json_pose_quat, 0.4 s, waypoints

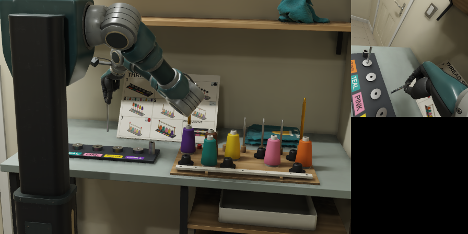R 525 5 202, 5 5 -100, 80 60 7, 0, tips 15 36 124, 17 54 126, 6 45 63, -10 43 56, -22 41 51. Base. Camera -1160 -483 602, 96 13 -26, 14 -99 2
{"arm": {"position": [0.525, 0.005, 0.202], "rotation": [0.009, 0.447, 0.894, 0.035], "gripper": 0.000, "thumb": [0.015, 0.036, 0.124], "index": [0.017, 0.054, 0.126], "middle": [0.006, 0.045, 0.063], "ring": [-0.010, 0.043, 0.056], "little": [-0.022, 0.041, 0.051]}, "base": [0.000, 0.000, 0.000]}

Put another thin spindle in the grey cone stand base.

{"arm": {"position": [0.489, 0.087, 0.181], "rotation": [0.009, 0.450, 0.892, 0.035], "thumb": [0.018, 0.049, 0.120], "index": [0.018, 0.041, 0.121], "ring": [-0.010, 0.044, 0.056], "little": [-0.021, 0.041, 0.051]}}
